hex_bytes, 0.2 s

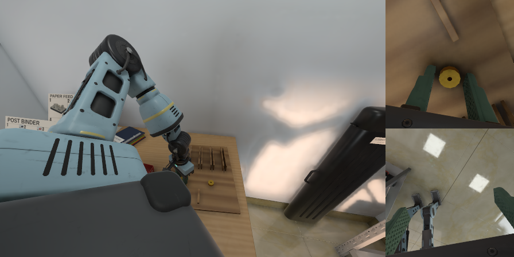R 505 227 -197, 0 100 0, 56 0 -83, 110. L -50 511 370, -2 100 0, -68 -1 73, 37. Base. Head 56 33. Camera 535, 0 54 84, 100 0 0

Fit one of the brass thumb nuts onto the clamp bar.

800800800800800800000800800800800800800FFF800800800800800
